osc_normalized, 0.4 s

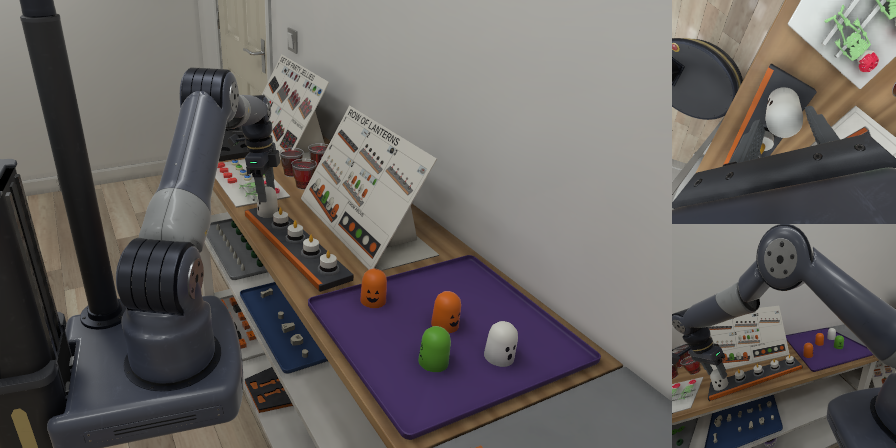R 325 554 82, 9 -5 -99, 48 88 0, 61. Base. Camera 108 -792 738, 26 84 -48, 96 -28 2

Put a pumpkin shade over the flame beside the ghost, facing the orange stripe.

[0.122, -0.335, 0.333, 0.013, 0.008, 0.093, -0.11, 0.000, 0.000, 0.000]
